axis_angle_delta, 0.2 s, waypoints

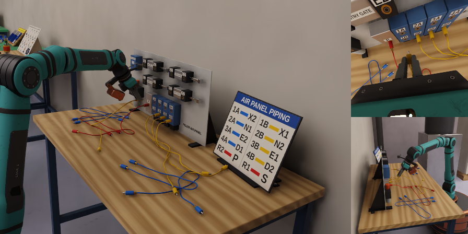R 665 495 153, 54 8 -84, 15 -99 0, 13. Base. Camera 193 -1059 617, 38 87 -32, 92 -38 5

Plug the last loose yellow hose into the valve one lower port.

position: 3.7 1.2 -7.5; rotation: 0.17 -0.14 0.97 1.7; gripper: 0.0
base: 0.0 0.0 0.0
